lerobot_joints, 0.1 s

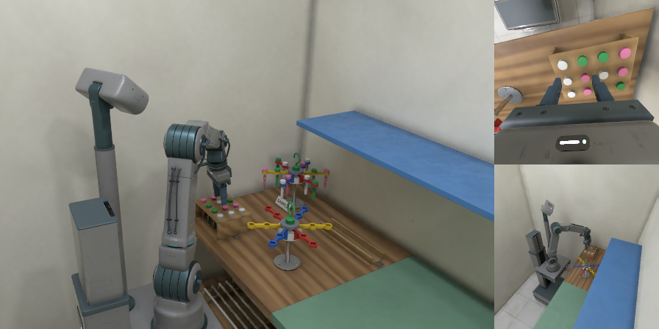R joints -48 8 4 108 -6 61 57, 343 334 140, 11 1 -99, 4 100 1, 56. Torso joints 377. Base. Camera -287 -1035 934, 43 81 -40, 89 -46 3
{"j1.pos": -48.5, "j2.pos": 7.8, "j3.pos": 3.8, "j4.pos": 107.6, "j5.pos": -5.8, "j6.pos": 60.7, "j7.pos": 57.2, "grip.pos": 51, "t1.pos": 376.7, "forward.pos": 0.0, "left.pos": 0.0, "turn_left.pos": 0.0}

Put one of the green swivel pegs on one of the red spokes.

{"j1.pos": -52.1, "j2.pos": 8.0, "j3.pos": 2.1, "j4.pos": 108.4, "j5.pos": -5.3, "j6.pos": 59.4, "j7.pos": 53.4, "grip.pos": 51, "t1.pos": 376.9, "forward.pos": 0.0, "left.pos": 0.0, "turn_left.pos": 0.0}
